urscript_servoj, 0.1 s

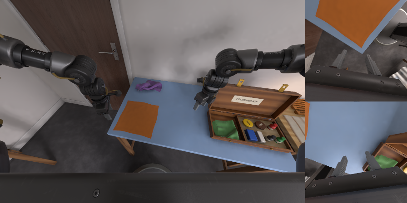R joints 106 39 -117 113 -70 5 133, 482 -282 152, 0 0 -100, 49 -87 0, 55. L joints 112 33 -126 125 -61 2 97, 434 244 151, 0 0 -100, -99 -16 -1, 56. Torso joints 738. Base. Head 0 52. Camera 125 -1 648, 62 0 -78, 0 -100 0
servoj([1.8470, 0.6788, -2.0426, 1.9764, -1.2138, 0.0844, 2.3257]) # right
rq_move(126) # right
servoj([1.9497, 0.5706, -2.1969, 2.1821, -1.0586, 0.0310, 1.6845]) # left
rq_move(124) # left
set_torso([0.738])
set_base([0.000, 0.000, 0.0000])
set_head([-0.0016, 0.9013])

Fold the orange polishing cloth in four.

servoj([1.8285, 0.6050, -2.0193, 1.9899, -1.2090, 0.0759, 2.3188]) # right
servoj([1.9243, 0.5329, -2.1915, 2.1093, -1.0515, 0.0446, 1.6148]) # left
set_base([0.000, 0.000, 0.0001])
set_head([-0.0001, 0.9010])
